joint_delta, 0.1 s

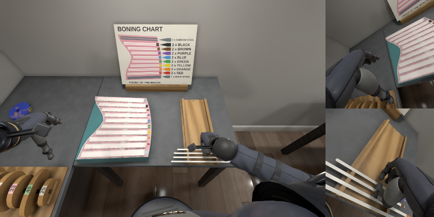R joints -12 48 -32 124 3 -69 65, 348 -257 789, -10 3 -99, 97 -23 -10, 1, tips 17 35 106, 18 59 108, 7 43 74, -10 41 66, -21 39 59. L joints 9 37 1 144 35 -107 30, 401 268 1034, 0 0 -100, -100 0 0, 96, tips 15 12 123, 21 -106 124, 4 -106 125, -13 -107 122, -28 -104 102. Torso joints 765. Base. Head -13 53. Camera 122 -16 1468, 58 -13 -80, -22 -98 0

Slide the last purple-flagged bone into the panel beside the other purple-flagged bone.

R497491494484486510500500t500500500i500499500m500500500r500500499l500500500 B500500500 E501500
